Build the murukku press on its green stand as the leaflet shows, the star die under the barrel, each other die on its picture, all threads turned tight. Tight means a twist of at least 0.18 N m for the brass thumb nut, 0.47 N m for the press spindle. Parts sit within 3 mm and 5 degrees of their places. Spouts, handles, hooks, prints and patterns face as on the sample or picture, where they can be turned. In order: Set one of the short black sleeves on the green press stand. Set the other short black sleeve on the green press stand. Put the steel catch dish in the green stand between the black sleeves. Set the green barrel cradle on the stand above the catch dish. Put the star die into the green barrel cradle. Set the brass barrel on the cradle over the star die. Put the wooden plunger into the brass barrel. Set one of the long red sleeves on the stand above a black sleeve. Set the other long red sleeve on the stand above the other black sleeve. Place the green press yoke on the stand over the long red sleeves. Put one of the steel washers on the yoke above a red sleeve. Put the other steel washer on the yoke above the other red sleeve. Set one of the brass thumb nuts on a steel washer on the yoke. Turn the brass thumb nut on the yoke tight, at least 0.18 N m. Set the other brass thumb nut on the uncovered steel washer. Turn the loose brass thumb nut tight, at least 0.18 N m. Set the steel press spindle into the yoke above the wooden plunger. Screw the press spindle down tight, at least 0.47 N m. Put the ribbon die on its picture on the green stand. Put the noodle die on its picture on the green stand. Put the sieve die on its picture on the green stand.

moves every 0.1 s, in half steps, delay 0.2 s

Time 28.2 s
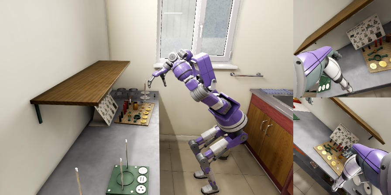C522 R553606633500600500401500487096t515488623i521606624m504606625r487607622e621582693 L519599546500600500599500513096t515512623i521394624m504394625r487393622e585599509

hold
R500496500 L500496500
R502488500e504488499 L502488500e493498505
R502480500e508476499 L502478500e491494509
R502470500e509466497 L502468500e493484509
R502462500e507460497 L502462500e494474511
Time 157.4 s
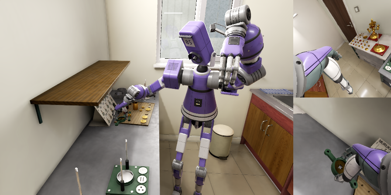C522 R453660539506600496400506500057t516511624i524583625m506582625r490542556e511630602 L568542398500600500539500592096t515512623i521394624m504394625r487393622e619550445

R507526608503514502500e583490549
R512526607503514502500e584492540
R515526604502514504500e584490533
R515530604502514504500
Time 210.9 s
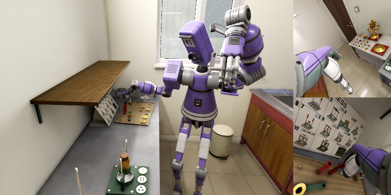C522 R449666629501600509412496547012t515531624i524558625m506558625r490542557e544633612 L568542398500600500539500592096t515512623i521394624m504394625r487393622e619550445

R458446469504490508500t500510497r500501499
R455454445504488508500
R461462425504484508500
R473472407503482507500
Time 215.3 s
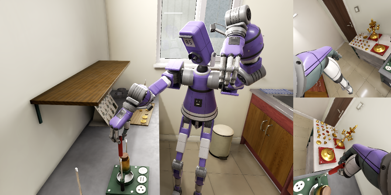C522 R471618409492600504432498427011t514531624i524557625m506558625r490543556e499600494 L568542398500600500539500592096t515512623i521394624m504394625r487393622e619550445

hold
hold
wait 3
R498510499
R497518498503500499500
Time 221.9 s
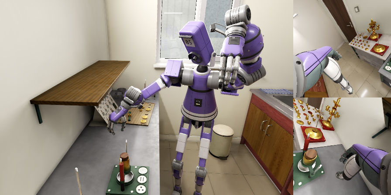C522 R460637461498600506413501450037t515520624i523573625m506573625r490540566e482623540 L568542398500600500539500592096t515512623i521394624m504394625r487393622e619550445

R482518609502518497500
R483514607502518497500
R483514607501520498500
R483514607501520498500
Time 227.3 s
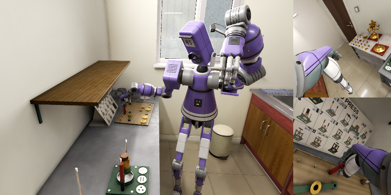C522 R448673618501600509408497539011t515532624i524559625m506557625r490540564e545636609 L568542398500600500539500592096t515512623i521394624m504394625r487393622e619550445

Rr500500497
Rr500500497
Rr500500497
R500492500
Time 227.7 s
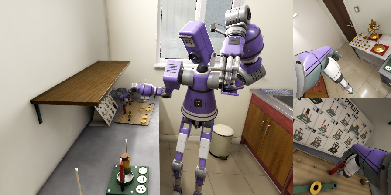C522 R448673618501600509408497539011t515532624i523559626m505557625r490541560e545636609 L568542398500600500539500592096t515512623i521394624m504394625r487393622e619550445

R500476500r500501497
R499464497
R499460494
R499464480500496500500r500501499
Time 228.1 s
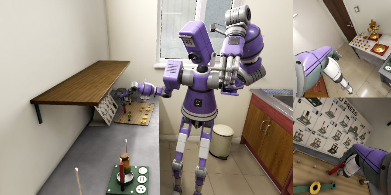C522 R448668617501600509408497539011t515532624i523559626m505557625r490541557e544635610 L568542398500600500539500592096t515512623i521394624m504394625r487393622e619550445

R499474458500492500500
R497478433499488502500
R497480411499484502500
R498482400500482500500e477502494
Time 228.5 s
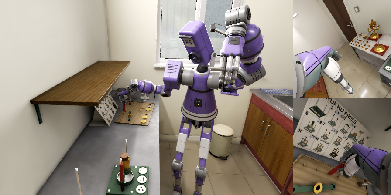C522 R448662608500600509406497534011t515532624i523559626m505557625r490542556e542634611 L568542398500600500539500592096t515512623i521394624m504394625r487393622e619550445

R498482392500482500500
R497482394500482500500
R497484397500482500500
R497484394500480500500
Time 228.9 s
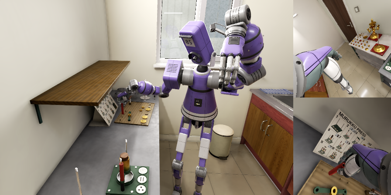C522 R447657583498600509402496519011t515532624i523559626m505557625r490542556e536635608 L568542398500600500539500592096t515512623i521394624m504394625r487393622e619550445

R498486395498480499500
R498486395498482499500
R497484394498482499500t501516495i499490496r500501500
R497484397499480497500e431492470
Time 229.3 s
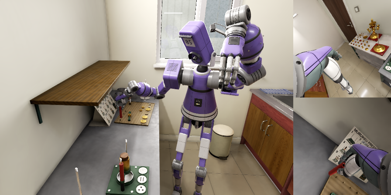C522 R447654562497600509400496506011t515532624i523559626m505557625r490542556e524636603 L568542398500600500539500592096t515512623i521394624m504394625r487393622e619550445

R500482396499480497500e430486468
R505476395499478497500e430486460
R512470397499478497500e433486457
R517468400498478499500e436482455
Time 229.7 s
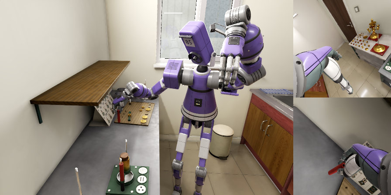C522 R447650539497600509400498491010t515532624i524558625m505557625r490543556e509634596 L568542399500600500539500592096t515512623i521394624m504394625r487393622e619550445

R518466399497476501500e438478453
R520466402497476501500
R521464404497474501500
R523460402497474501500
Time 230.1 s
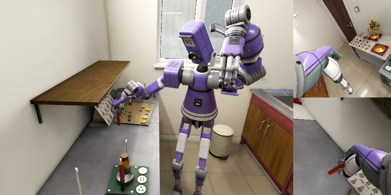C522 R451643517496600508404498474010t515532624i524558625m505557625r490543556e494629585 L568542398500600500539500592096t515512623i521394624m504394625r487393622e619550445

R525462406497474501500
R526458407497472501500
R528454408494470501500
R527448410494470501500
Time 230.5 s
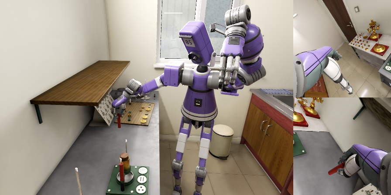C522 R457633493493600505412496452010t515532624i524558625m505557625r490543556e483621572 L568542398500600500539500592096t515512623i521394624m504394625r487393622e619550445

R527442410497470501500
R526440411497470501500
R529442411497470501500
R530450409497470501500
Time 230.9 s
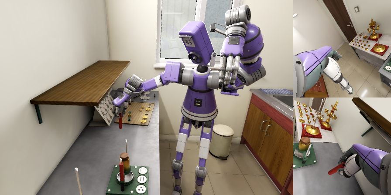C522 R462622476491600503423495436010t515532624i524558625m505557625r490543556e477615555 L568542398500600500539500592096t515512623i521394624m504394625r487393622e619550445

R532458406498470499500
R532476406500474500500
R532498413503478499500
R527516431503484499500
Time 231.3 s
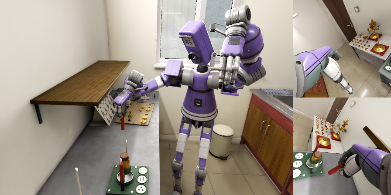C522 R469614454491600501440496420010t515532624i524558625m505557625r490543556e478612534 L568542398500600500539500592096t515512623i521394624m504394625r487393622e619550445

R517524456502490501500
R509520480
R503510495
hold
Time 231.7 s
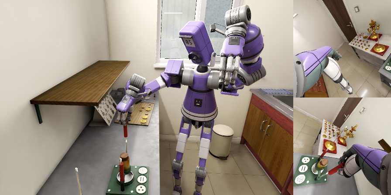C522 R473618445491600503445497416010t515532624i524558625m505557625r490543556e481613525 L568542398500600500539500592096t515512623i521394624m504394625r487393622e619550445

hold
hold
R500508500
R499516497498500499500
R499518497
